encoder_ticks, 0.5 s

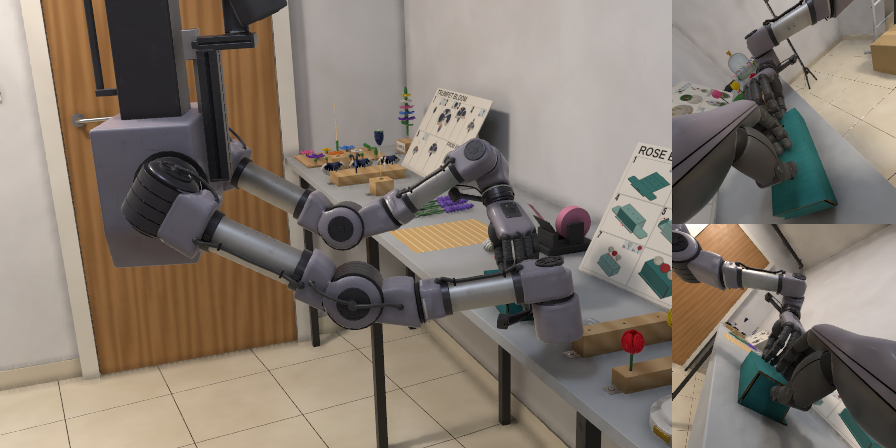R joints 56 6 42 91 -91 -82, 658 -73 854, 5 76 -64, 4 64 77, 20, tips 15 29 125, 22 64 125, 5 64 126, -12 64 122, -32 65 109. L joints 55 -14 67 30 -102 -56, 645 28 864, 2 -7 -100, -21 97 -8, 19, tips 15 -30 124, 22 -64 125, 5 -64 125, -12 -64 121, -32 -65 109. Torso joints 291. Base. Camera 332 -1457 1419, -1 96 -28, 100 -1 -6
2684,2117,2528,3079,1010,1118,20,15,29,125,22,64,125,5,64,126,-12,64,122,-32,65,109,2671,1887,2808,2389,885,1416,19,15,-30,124,22,-64,125,5,-64,125,-12,-64,121,-32,-65,109,291,0,0,2048

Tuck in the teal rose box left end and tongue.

2674,2130,2594,3045,992,1172,16,15,33,124,22,65,125,5,63,125,-13,65,121,-32,65,109,2660,1887,2815,2395,886,1416,23,14,-26,125,22,-65,125,5,-63,125,-12,-64,121,-31,-65,109,290,0,0,2048
